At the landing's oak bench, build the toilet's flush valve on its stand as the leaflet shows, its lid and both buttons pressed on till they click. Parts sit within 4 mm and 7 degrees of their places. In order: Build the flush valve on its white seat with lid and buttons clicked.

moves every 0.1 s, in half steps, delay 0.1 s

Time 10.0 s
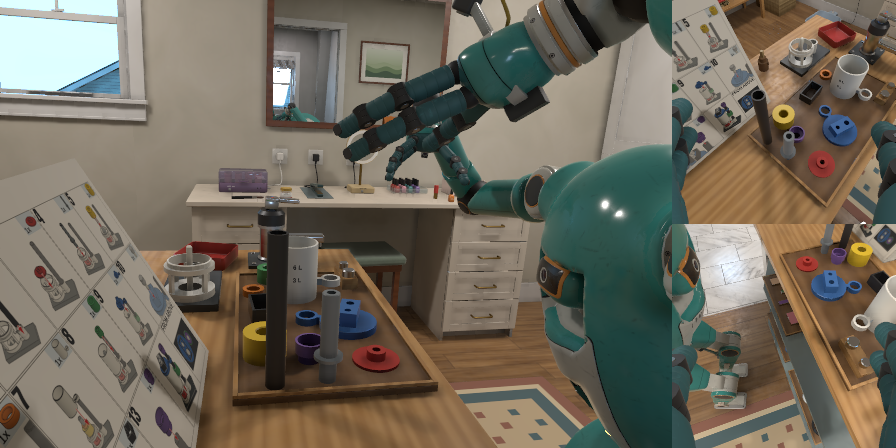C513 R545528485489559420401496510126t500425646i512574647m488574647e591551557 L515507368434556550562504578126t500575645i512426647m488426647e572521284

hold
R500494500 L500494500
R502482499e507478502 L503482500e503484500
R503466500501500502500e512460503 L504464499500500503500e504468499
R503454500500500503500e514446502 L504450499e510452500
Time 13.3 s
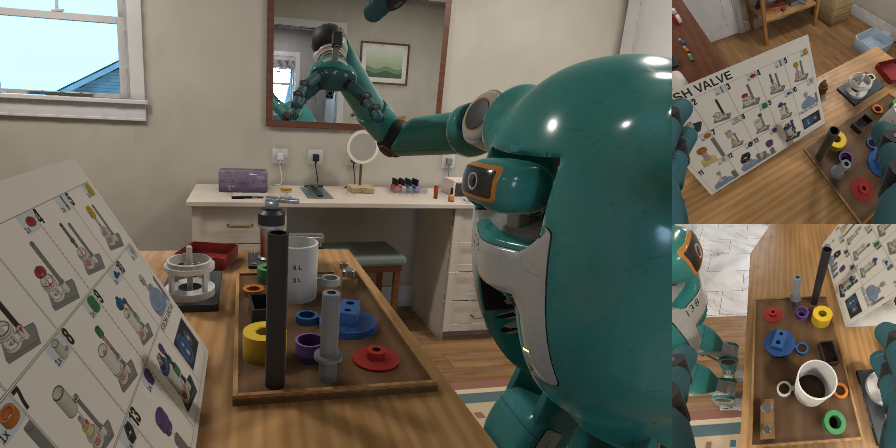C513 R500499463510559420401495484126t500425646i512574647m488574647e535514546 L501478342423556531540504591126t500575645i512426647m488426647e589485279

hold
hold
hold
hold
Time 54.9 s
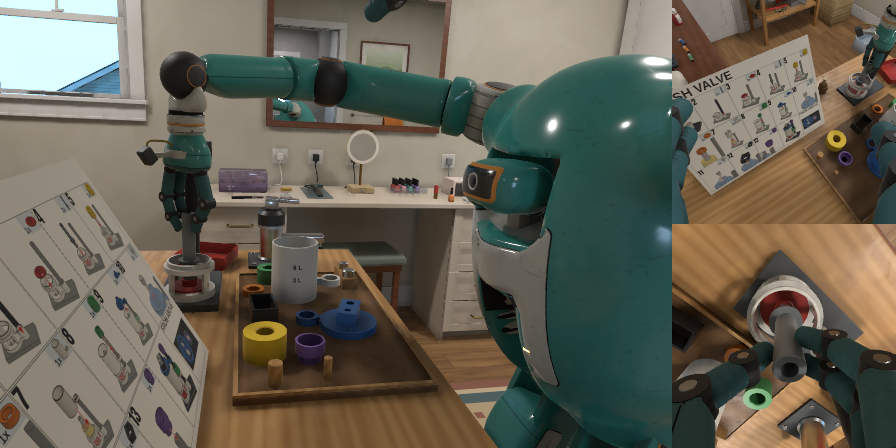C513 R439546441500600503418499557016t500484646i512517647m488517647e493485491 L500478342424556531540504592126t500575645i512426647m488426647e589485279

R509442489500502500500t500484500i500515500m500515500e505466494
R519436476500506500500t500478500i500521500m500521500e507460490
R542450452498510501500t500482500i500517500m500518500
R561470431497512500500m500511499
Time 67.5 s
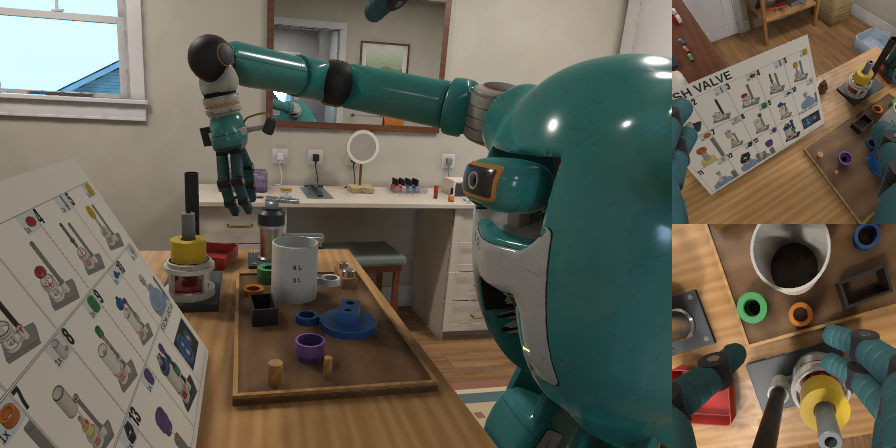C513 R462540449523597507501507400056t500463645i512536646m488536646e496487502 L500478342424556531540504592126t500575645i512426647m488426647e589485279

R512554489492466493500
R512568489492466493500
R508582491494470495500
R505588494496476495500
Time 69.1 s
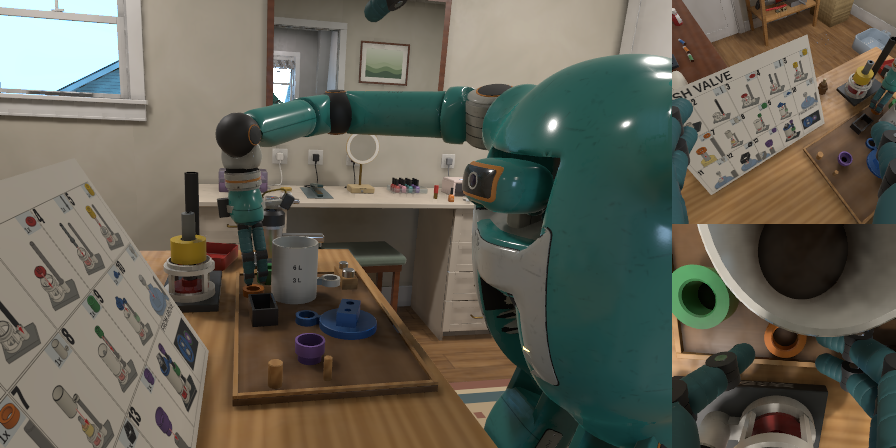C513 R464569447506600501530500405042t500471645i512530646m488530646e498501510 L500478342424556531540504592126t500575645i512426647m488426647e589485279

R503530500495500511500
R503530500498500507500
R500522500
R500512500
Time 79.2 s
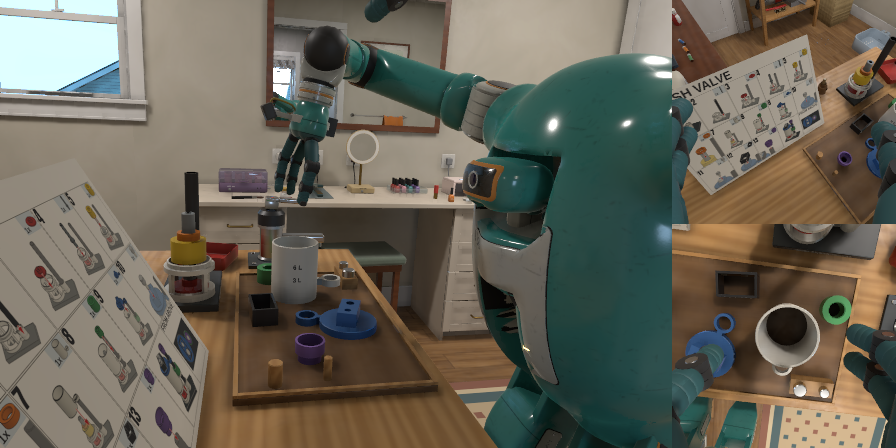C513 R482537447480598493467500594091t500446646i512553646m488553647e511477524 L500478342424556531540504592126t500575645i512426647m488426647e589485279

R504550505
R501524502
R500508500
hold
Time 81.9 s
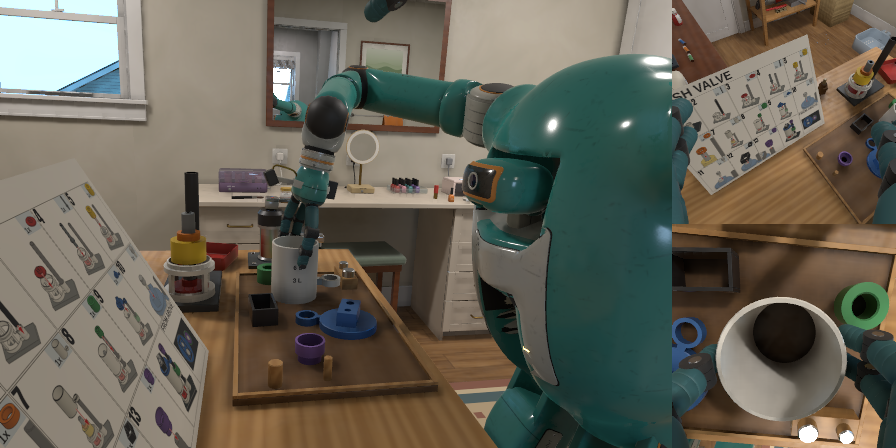C513 R482559448480598493468500595080t500448646i512545646m488544647e508486524 L500478342424556531540504592126t500575645i512426647m488426647e589485279

Rt500517499i500488499m500490499
Rt500520498i500486499m500486498
R500490500i500486499
R500472500t500520498i500484499m500484498
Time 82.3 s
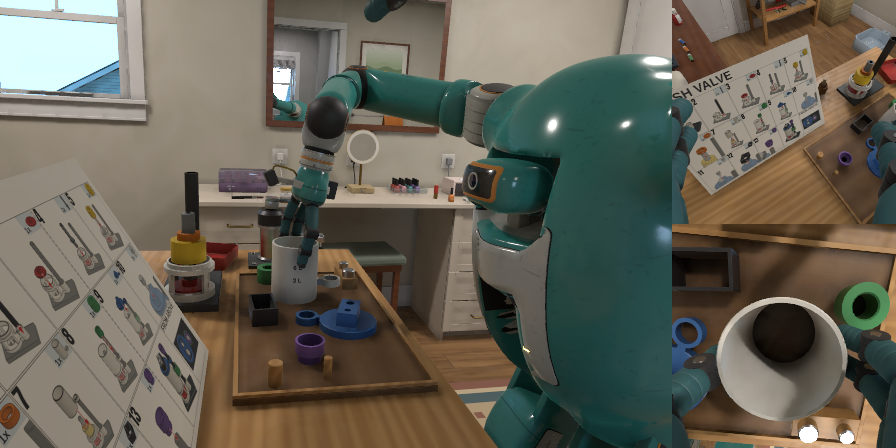C513 R483559448480598493468500595075t500452645i512543646m488544647e508486524 L500478342424556531540504592126t500575645i512426647m488426647e589485279

R500448500
R500426500
R497410500500496500500
R494400499502492499500e514452499
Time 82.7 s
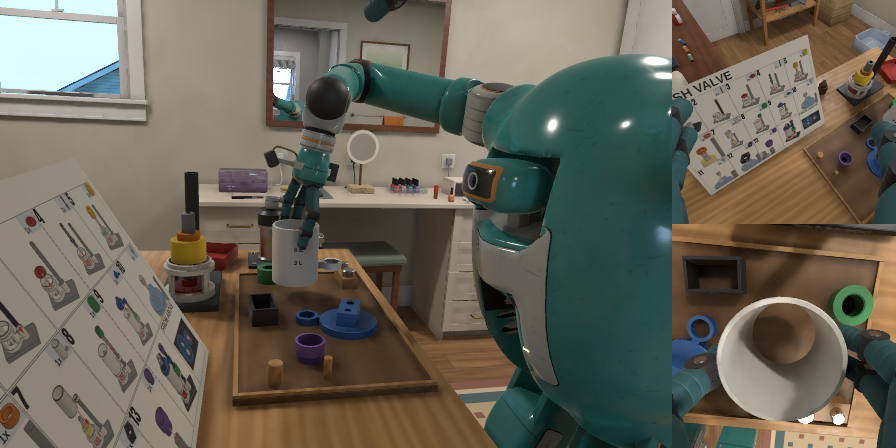C513 R483546448480598493467500594074t500452645i512543646m488543646e511480525 L500478342424556531540504592126t500575645i512426647m488426647e589485279

R492394499502488499500
R489394498503482498500
R482396499502476496500
R475402496502470496500
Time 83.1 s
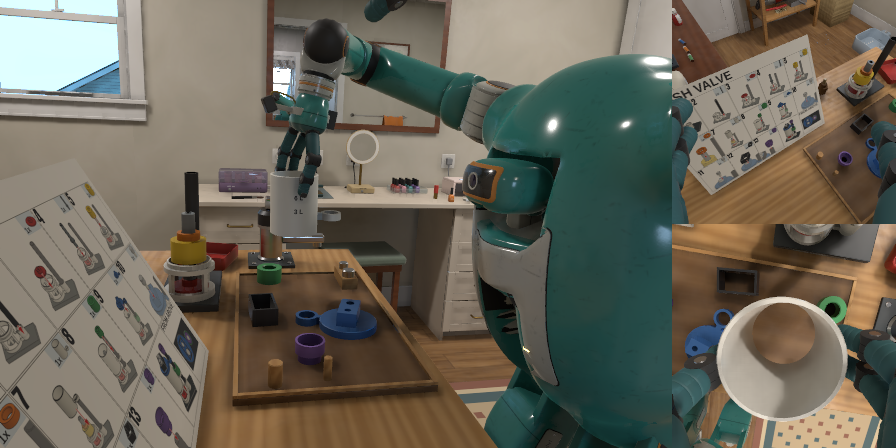C513 R481524448482598492457500590074t500452645i512543646m488543646e513471524 L500478342424556531540504592126t500575645i512426647m488426647e589485279

R468414494503464498500
R462430493503462498500
R461448494503462498500
R459460495502464499500
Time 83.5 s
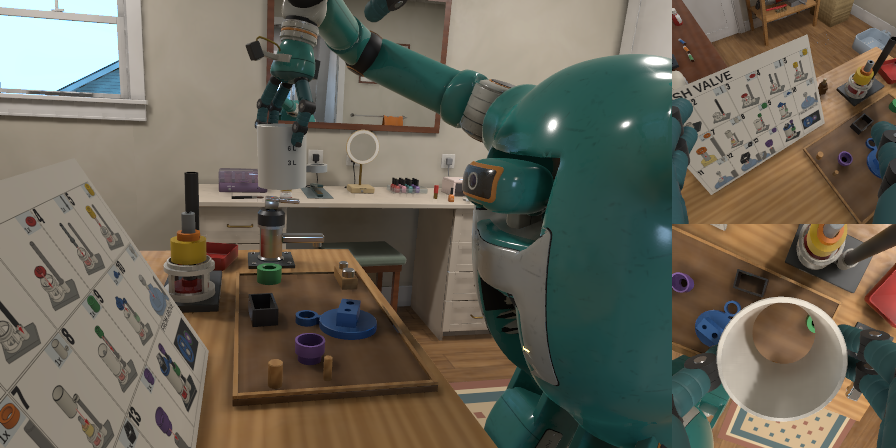C513 R474506447487599489434500575074t500452645i512543646m488543646e510468519 L500478342424556531540504592126t500575645i512426647m488426647e589485279

R458470494502462499500
R455476493502462499500
R455482493502462499500
R455486493499462498500e483500470
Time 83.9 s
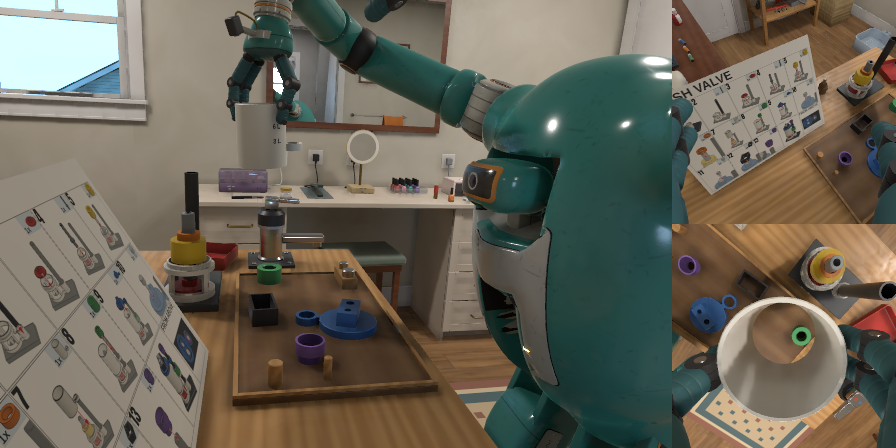C513 R465500446492599487416501554074t500452645i512543646m488543646e506468512 L500478342424556531540504592126t500575645i512426647m488426647e589485279

R455490493499464498500e486498471
R456492495498464501500
R456496495498462501500
R455500493498462501500
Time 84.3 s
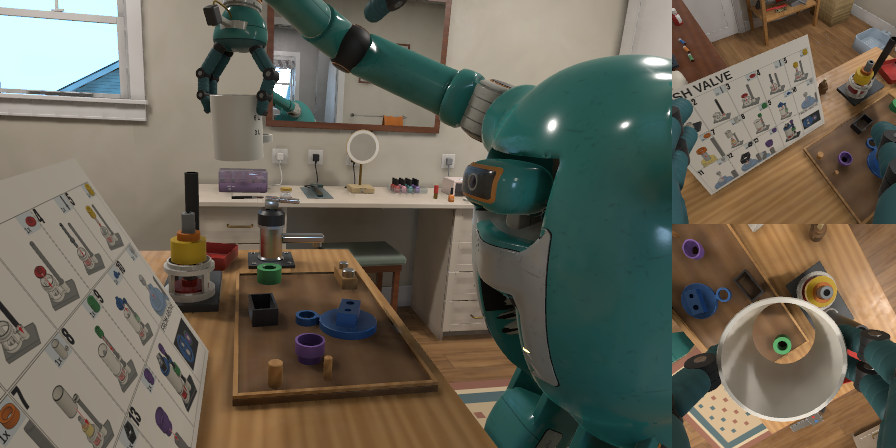C513 R456498444497599484404502529074t500452645i512543646m488543646e502469505 L500478342424556531540504592126t500575645i512426647m488426647e589485279

R458502494498462501500
R460502492497462500500
R462504493497464500500
R464508494497464502500
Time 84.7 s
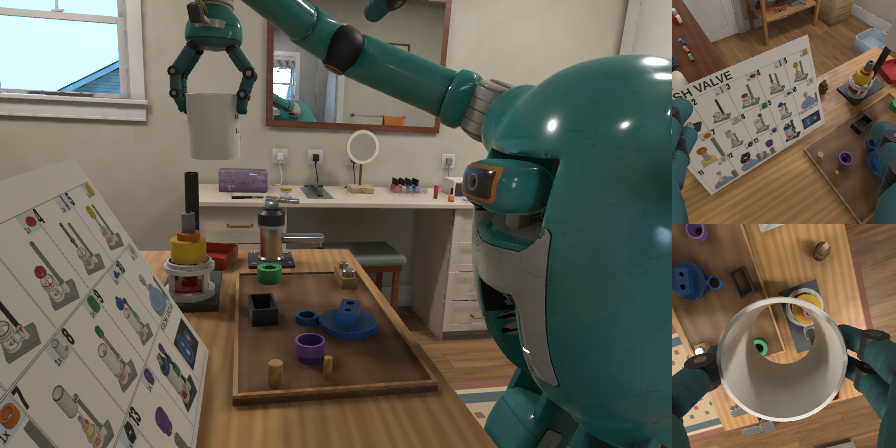C513 R447498443503598482400503501074t500452645i512543646m488543646e498471496 L500478342424556531540504592126t500575645i512426647m488426647e589485279

R466514495497462502500
R472518496496464501500
R478522497496472501500
R486526498497480502500
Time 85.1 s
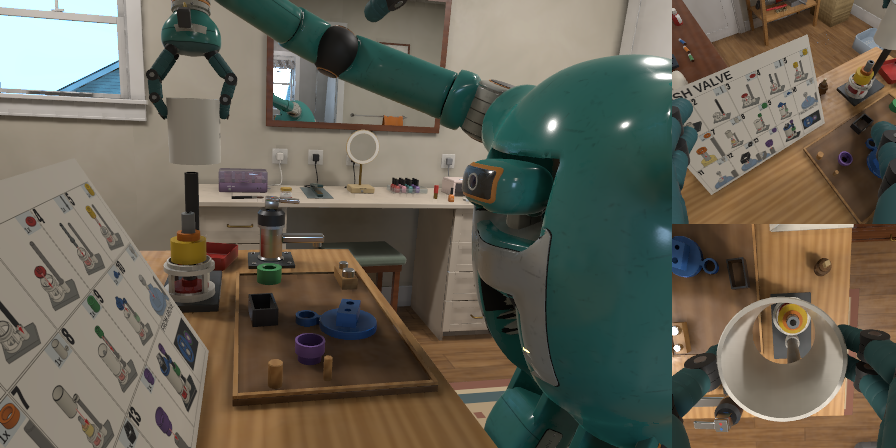C513 R440502442507598479403502474074t500452645i512543646m488543646e495473489 L500478342424556531540504592126t500575645i512426647m488426647e589485279

R494522499498490501500
hold
hold
hold
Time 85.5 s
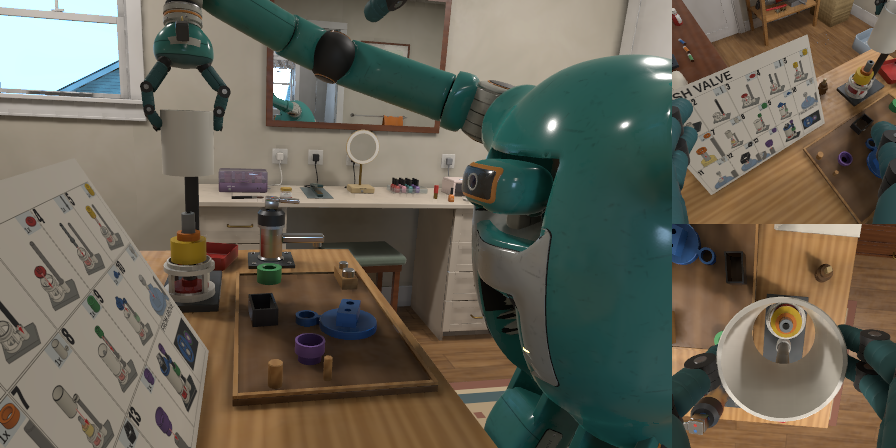C513 R439505442508597479405501468074t500452645i512543646m488543646e495475490 L500478342424556531540504592126t500575645i512426647m488426647e589485279

R499514498500498500500
R496528498
R496534498
R499528498
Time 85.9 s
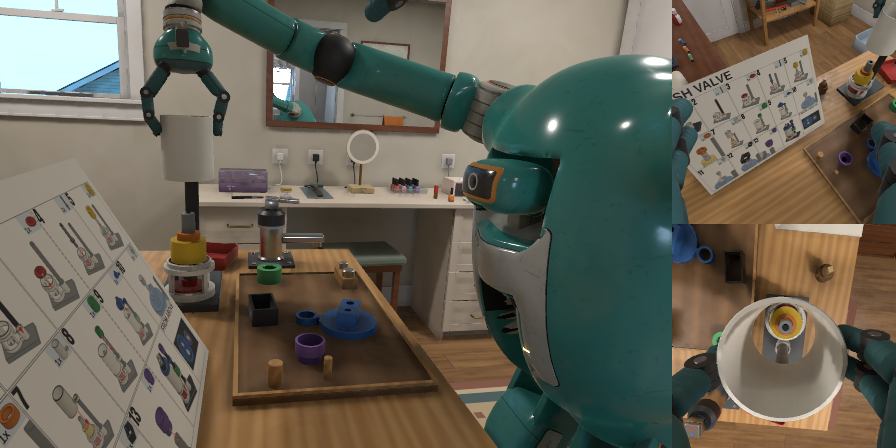C513 R438509441508597479406501467074t500452645i512543646m488543646e494477490 L500478342424556531540504592126t500575645i512426647m488426647e589485279

R500522500
R500514500e503502508
R500512500e502500506
R500510500e504502505
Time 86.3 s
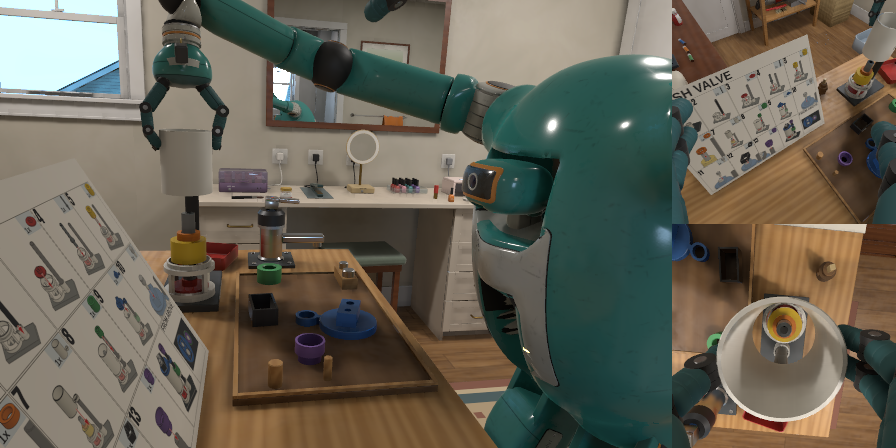C513 R438514441508597479406500467074t500452645i512543646m488543646e494479492 L500478342424556531540504592126t500575645i512426647m488426647e589485279

hold
hold
hold
hold
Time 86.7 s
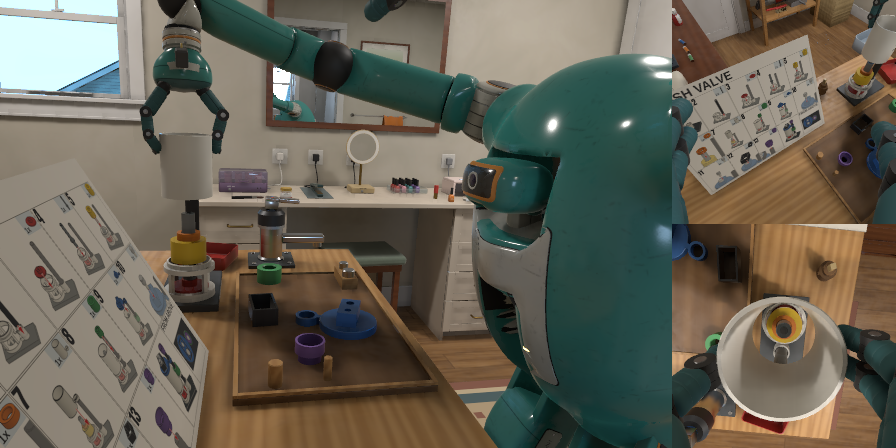C513 R438515441508597479406500467074t500452645i512543646m488543646e494479492 L500478342424556531540504592126t500575645i512426647m488426647e589485279

R500516500498500501500
R500534500
R501546502
R500548500
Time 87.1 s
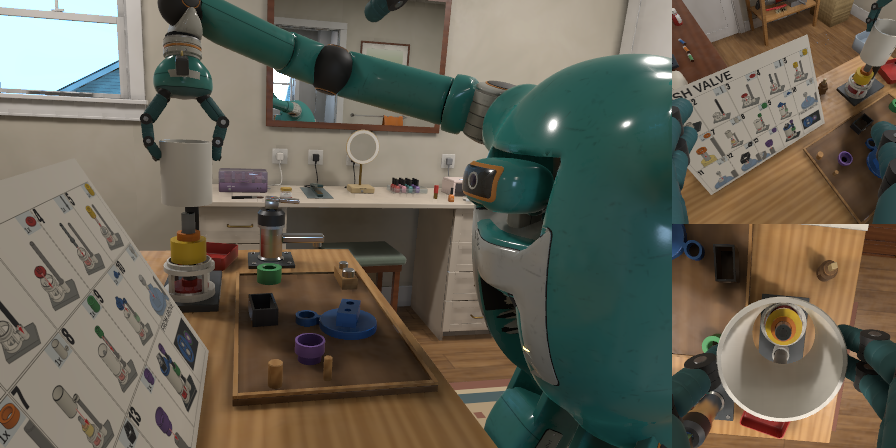C513 R438520441507597478406500467074t500452645i512543646m488543646e494482494 L500478342424556531540504592126t500575645i512426647m488426647e589485279

R500550500
R500550500
R500550500
R500550500
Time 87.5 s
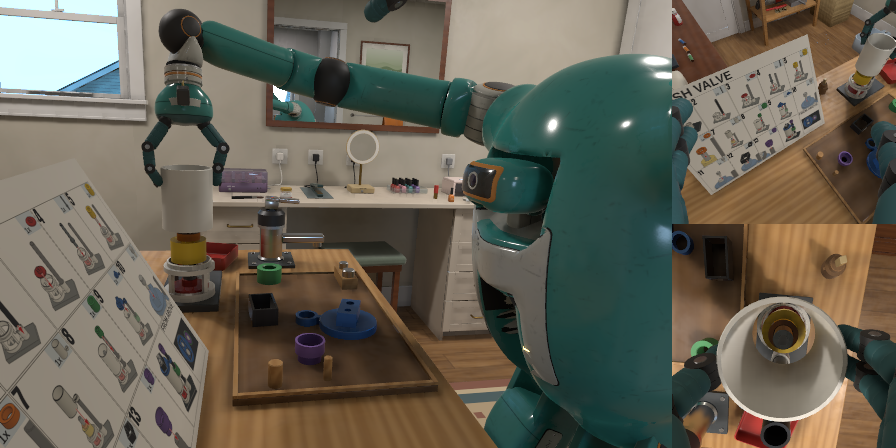C513 R438531441507597478406500467074t500452645i512543646m488543646e494488497 L500478342424556531540504592126t500575645i512426647m488426647e589485279

R500548500
R500544500
R500532500
R501522502e500504503
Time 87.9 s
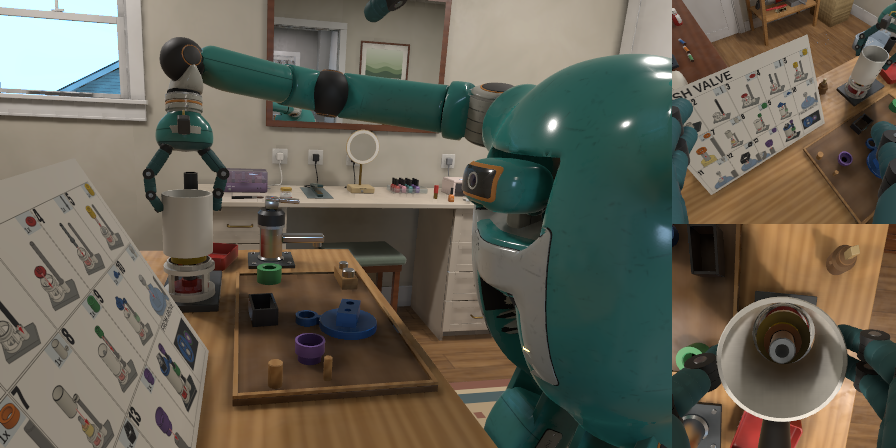C513 R438541441507597478406500467074t500452645i512543646m488543646e494493498 L500478342424556531540504592126t500575645i512426647m488426647e589485279

R500514500
R500512500
R500510500
hold
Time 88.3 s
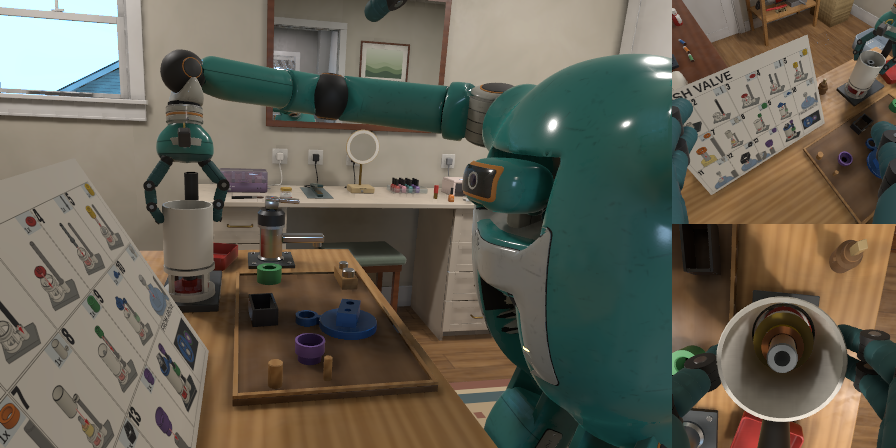C513 R438544441507597478405500467074t500452645i512543646m488543646e494493498 L500478342424556531540504592126t500575645i512426647m488426647e589485279

hold
Rt500515499i500488499m500488499
Rt500505500i500496500m500496500
Rt500499500i500501500m500501500
R500496500t500498500i500502500m500502500
R500478500t500497500i500503500m500503500
R502458499
R512440499502504499500i500502500m500502500
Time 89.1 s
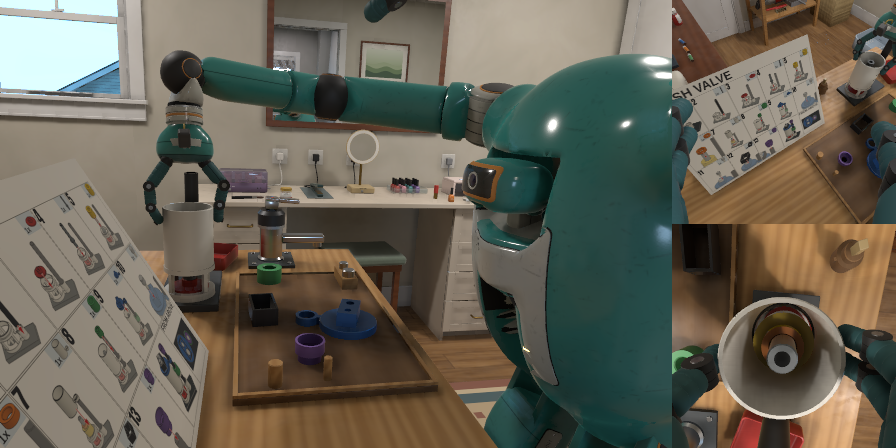C513 R438541441507597478406500467080t500449645i512546647m488546647e494491498 L500478342424556531540504592126t500575645i512426647m488426647e589485279

R526434498504508499500t500501500i500503500m500503500
R559446506510516500500m500502500
R589468519514524499500e529466563
R596490539516528501500
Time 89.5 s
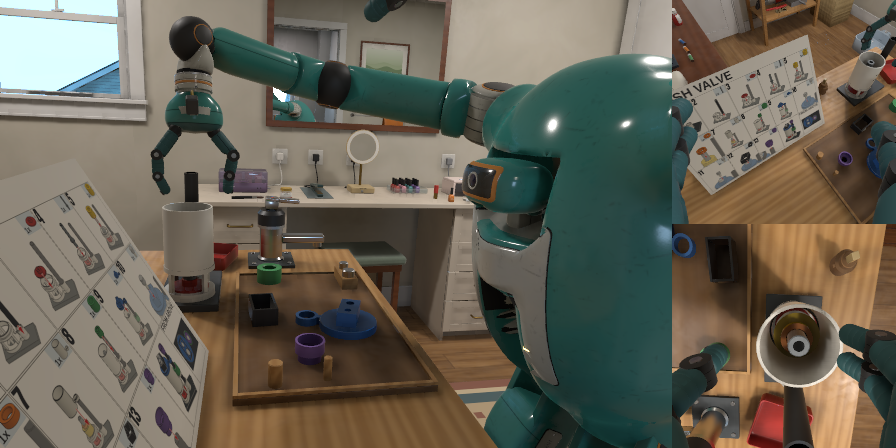C513 R447529442505598483403501476083t500449645i512549647m488549647e498484505 L500478342424556531540504592126t500575645i512426647m488426647e589485279

R589506554516528501500
R574532567514526499500
R560550572513524501500
R540572565510520500500
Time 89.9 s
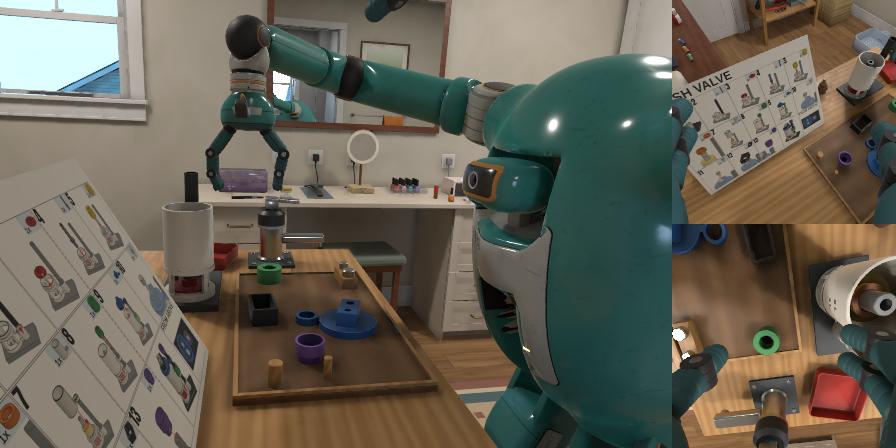C513 R465533454501600494400501496083t500449645i512549647m488549647e507483521 L500478342424556531540503591126t500575645i512426647m488426647e589485279

R522588551508516501500
R509598533506512501500e511526522
R503598520503508500500
R500580510
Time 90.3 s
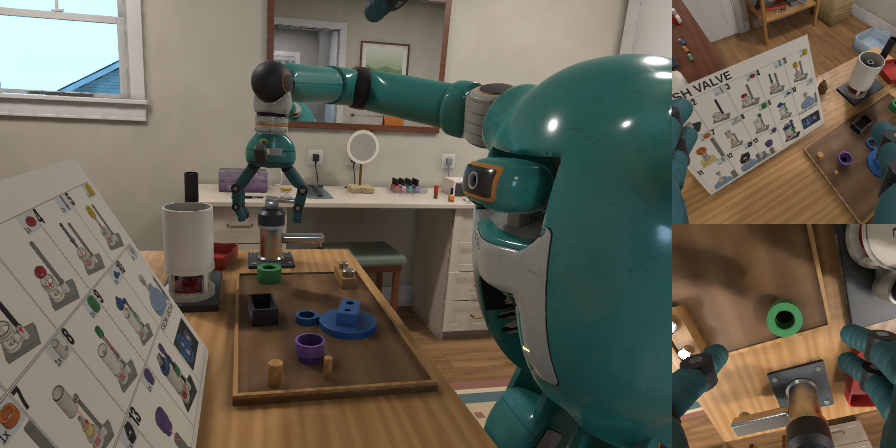C513 R469552464500600499400500508083t500449645i512549647m488549647e510489527 L500478342424556531540504592126t500575645i512426647m488426647e589485279

R500554503
R500528500
hold
hold
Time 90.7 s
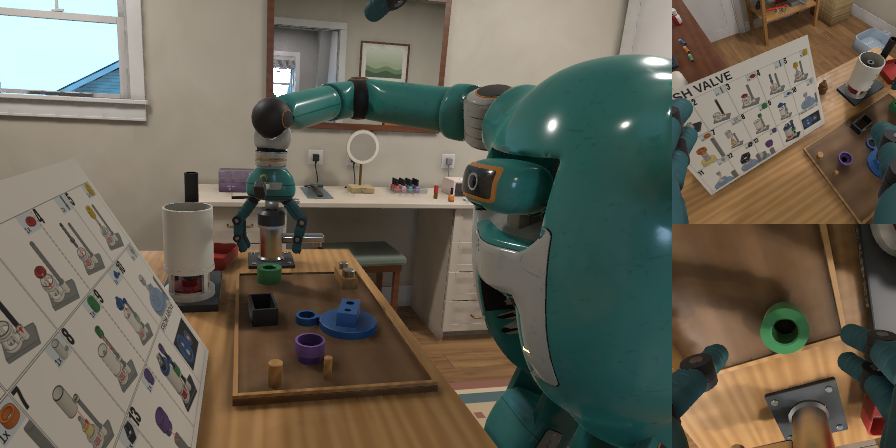C513 R469562465500600499400500508083t500449645i512549647m488549647e510492527 L500478342424556531540504592126t500575645i512426647m488426647e589485279

hold
R500510500t500509500i500492500m500492500
R500520500t500513500i500488500m500488500
R500526500i500488500m500489500
R500528500t500507500i500495500m500495500
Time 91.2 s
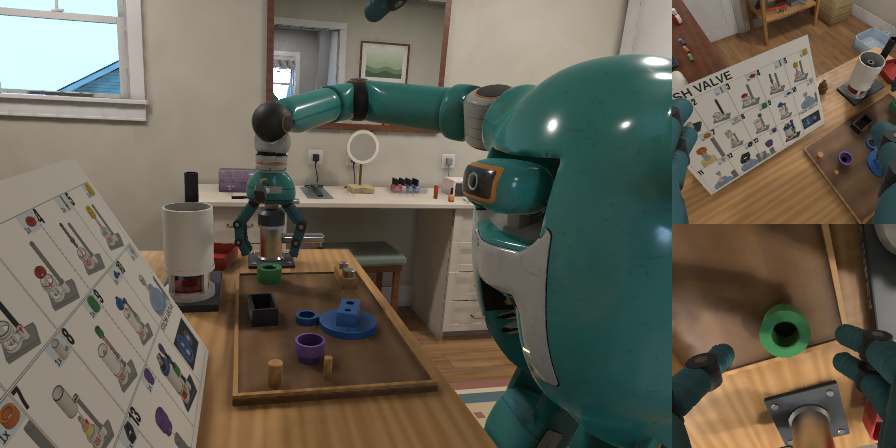C513 R469565465500600499400500508065t500459645i512541647m488540647e509494527 L500478342424556531540504592126t500575645i512426647m488426647e589485279

R501530502t500499500i500499500m500499500
R500530500t500504500i500496500m500495500
R500528500t500501500i500499500m500499500
R500520500t500506499i500496499m500496499
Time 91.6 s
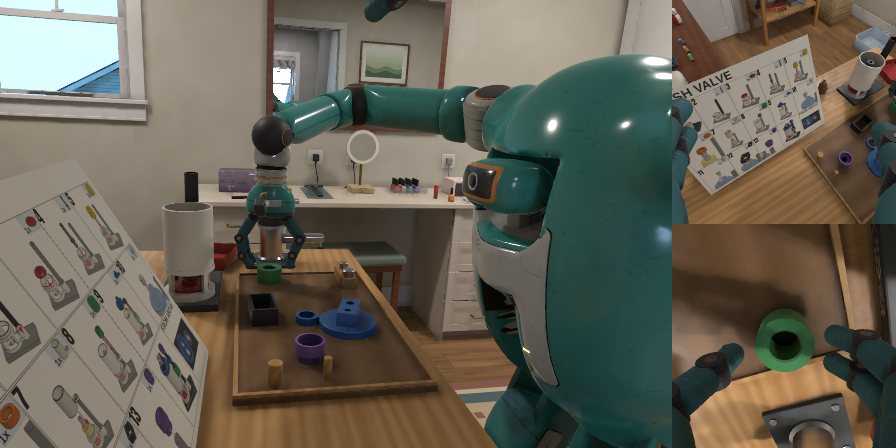C513 R469571465500600499400500508056t500463645i512536647m488536647e509497526 L500478342424556531540504592126t500575645i512426647m488426647e589485279

R500510500t500499500i500501500m500501500
Rt500499500i500501500m500501500
hold
R500500500
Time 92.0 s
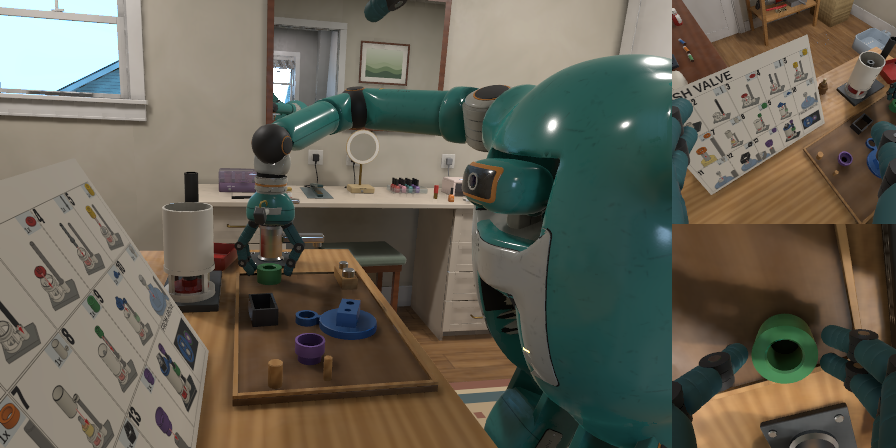C513 R469573465500600499400500508056t500463645i512536646m488536646e509497526 L500478342424556531540504592126t500575645i512426647m488426647e589485279

Rt500504500i500496500m500496500
Rt500505500i500495500m500495500
Ri500495500m500495500
Rt500505500i500495500m500495500
Rt500505500i500495500m500495500
